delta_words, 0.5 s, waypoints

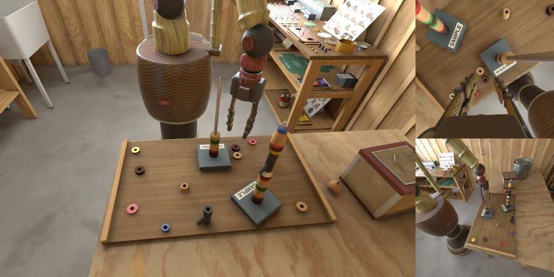R 124 482 560, -5 100 -7, -90 -1 43, 46. Camera 622, 3 69 72, 100 -4 0

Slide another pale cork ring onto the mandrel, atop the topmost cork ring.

R right 9 down 72 near 16 tipaway 1 cw 15 tipright 1
